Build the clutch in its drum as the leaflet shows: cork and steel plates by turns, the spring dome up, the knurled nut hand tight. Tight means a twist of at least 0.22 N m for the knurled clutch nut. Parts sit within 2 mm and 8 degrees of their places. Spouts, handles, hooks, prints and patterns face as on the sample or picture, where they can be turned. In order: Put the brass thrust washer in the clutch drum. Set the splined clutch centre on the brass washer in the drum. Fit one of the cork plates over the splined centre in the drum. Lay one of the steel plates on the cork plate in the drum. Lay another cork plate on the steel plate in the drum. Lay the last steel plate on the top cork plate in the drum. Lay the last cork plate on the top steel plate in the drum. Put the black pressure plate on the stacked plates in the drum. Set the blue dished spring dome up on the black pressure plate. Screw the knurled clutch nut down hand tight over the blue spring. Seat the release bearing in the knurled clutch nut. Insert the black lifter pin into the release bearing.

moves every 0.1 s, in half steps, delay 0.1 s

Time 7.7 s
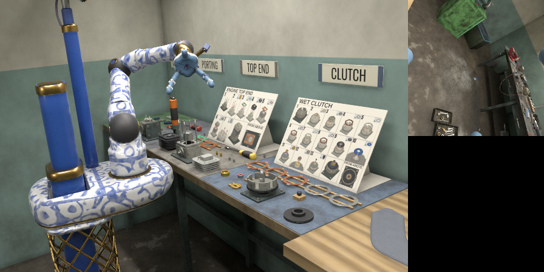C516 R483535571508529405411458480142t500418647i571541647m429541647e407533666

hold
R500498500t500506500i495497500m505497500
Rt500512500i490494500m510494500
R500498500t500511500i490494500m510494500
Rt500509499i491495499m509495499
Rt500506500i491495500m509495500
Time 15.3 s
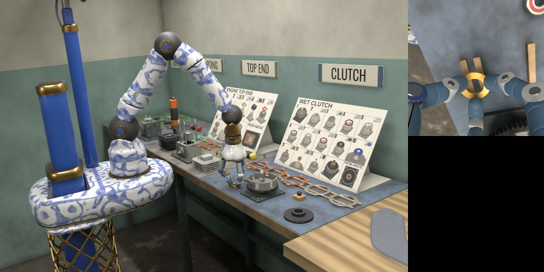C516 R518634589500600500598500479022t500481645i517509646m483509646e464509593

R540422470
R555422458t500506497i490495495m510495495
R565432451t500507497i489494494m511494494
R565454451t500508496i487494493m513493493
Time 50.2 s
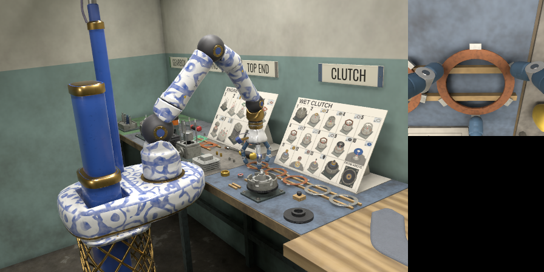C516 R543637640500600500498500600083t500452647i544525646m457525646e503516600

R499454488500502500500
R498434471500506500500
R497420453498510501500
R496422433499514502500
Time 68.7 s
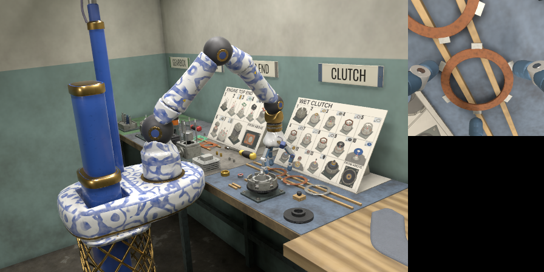C516 R558635616500600500407500536090t500446646i546527647m454526647e509518582

R499512502
R500508500
hold
hold
R500502500t500504500i497498500m504498500
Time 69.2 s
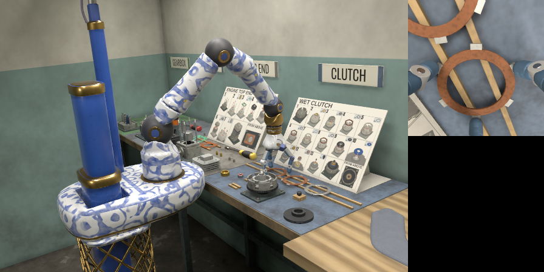C516 R558637616500600500406500535089t500448646i545526647m454526646e510519582

Rt500505500i496497500
Rt500505500m504497500
Rt500505500i496497500m505497500
Ri496498500
Ri496498500m504498500
Rt500508499i489494499m511494499
Rt500513498i482490497m518490497
Rt500514498i481489497m519489497
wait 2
R500500500
R499492498
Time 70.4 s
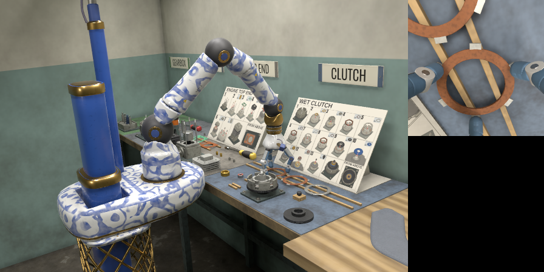C516 R558637616500600500406500535083t500452646i544525647m456525646e510519582

R499474496500502500500
R495456491500504500500
R489436476500510500500
R482424457500518500500
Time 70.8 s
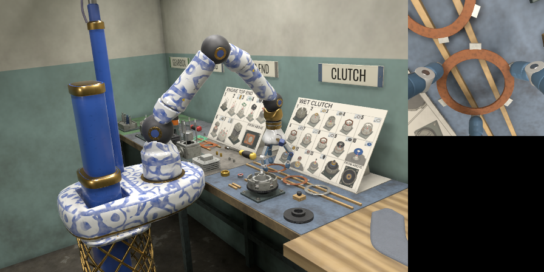C516 R557626612500600500409500541083t500452646i543525647m456525646e504514580

R475422440500526500500
R470430429501532502500
R466448422501534502500
R465466418500534500500
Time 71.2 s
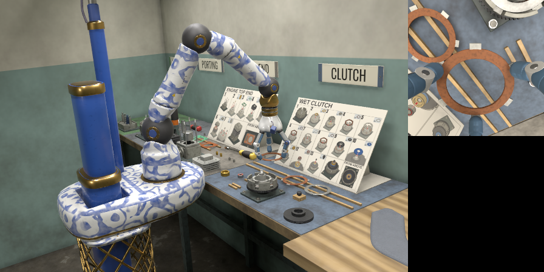C516 R551614599501600501419500558083t500452646i543525647m456525646e488504576

R465484418499534502500
R465496420499534502500
R468512424498534501500
R468524430500532500500
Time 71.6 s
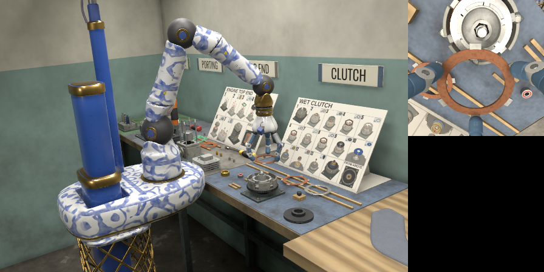C516 R544613581501600500436500577083t500452646i543525647m456525646e479501574

R474536445501524502500
R483542461499516502500
R490534478498510501500
R495520491
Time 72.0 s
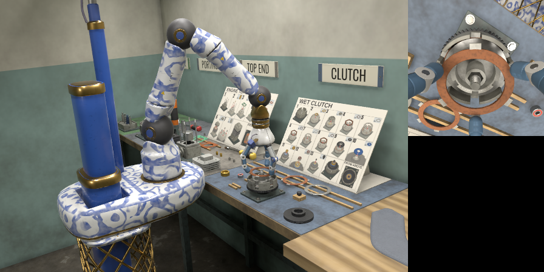C516 R540621572500600500448500585083t500452646i543525647m456525646e481502571

hold
hold
hold
hold
R500500500
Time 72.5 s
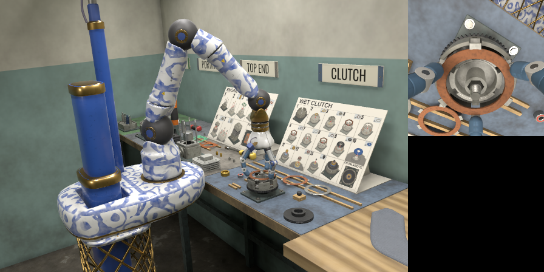C516 R540622572500600500448500585083t500452646i543525647m456525646e482502570

R500502500
R500504500
R500508500
R500510500
R500510500
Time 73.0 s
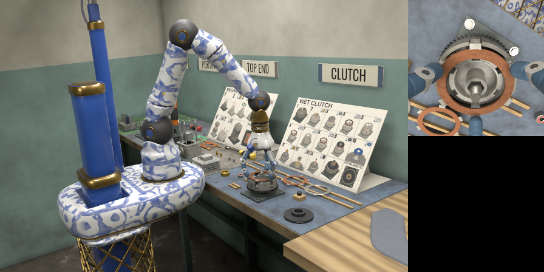C516 R540623572500600500448500585083t500452646i543525647m456525646e483502570

R500510500
R500512500
R500512500
R500510500
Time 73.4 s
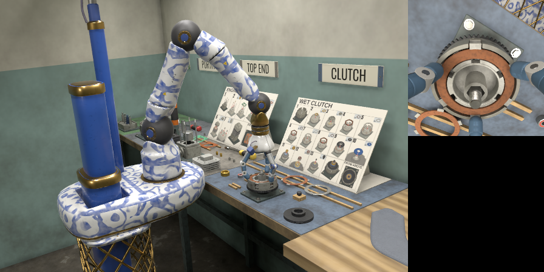C516 R540625572500600500448500585083t500452646i544525647m456525646e485503570

R500510500
hold
hold
R500500500
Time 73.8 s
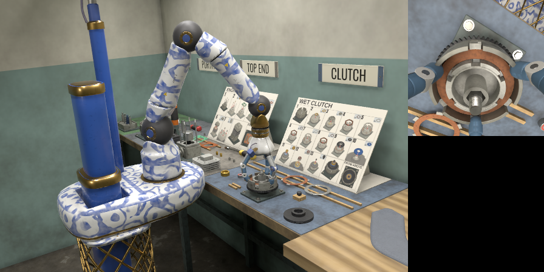C516 R540627572500600500448500585083t500452646i543525647m456525646e485504569

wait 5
Rt500513498i482490497m517490497
Rt500506499i490495499m510495499
Rt500498500i499500500m501500500
Rt500494500i503502500m497502500
Rt500494500i504503500m496503500
Rt500493500
Rt500495500i505503500m496503500
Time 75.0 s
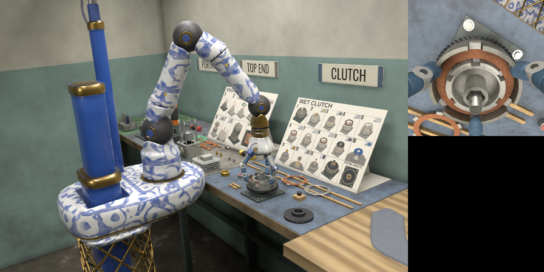C516 R540627572500600500448500585088t500447646i545526647m455525646e485504569

Rt500496500i504503500m496503500
R501498502i504503500m496503500
R500496500t500501500
R500486500i499500500m500501500
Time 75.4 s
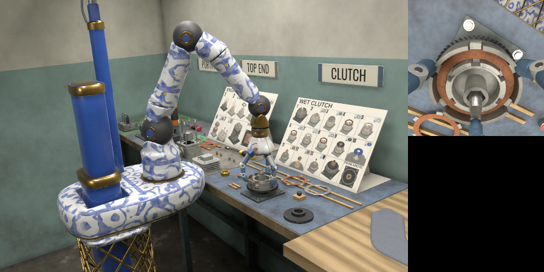C516 R540626572500600500448500585097t500443646i549528647m452528646e485503569

R500470500t500507500i492495500m508496500
R506456500500502500500t500512500i485491499m515491499
R514448498500504500500t500501500i499499500m501499500
R528452496500508500500t500502500i499500500m501499500
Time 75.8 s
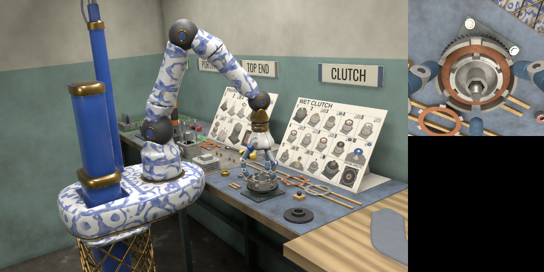C516 R540619572500600500449500586077t500452646i540523646m460523646e480501571

R544464494500512500500i502501500
R560480494500516500500t500503500i499499500
R571492493500520500500
R577502493500522500500t500501500
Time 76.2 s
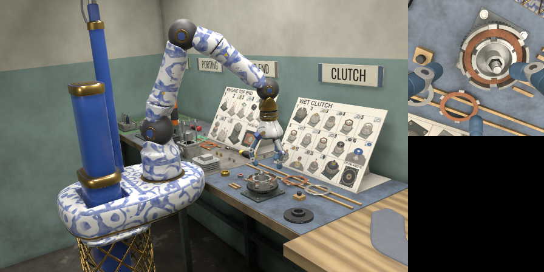C516 R551612571500600500458500591080t500452647i542524647m458524646e486504570

R579514493500522500500
R579528493500522500500
R578544491499524498500
R578558491499524498500
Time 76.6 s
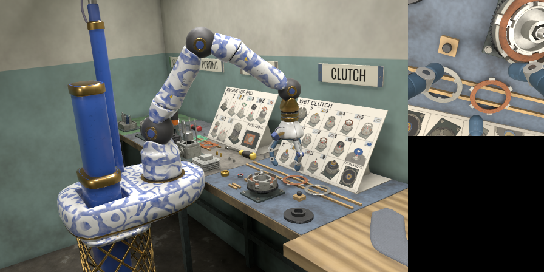C516 R570618569499600501476499597079t500453647i541524647m458524646e501513567

R575566492499522498500
R565564494499518496500
R551554496499514496500
R536538496499510498500
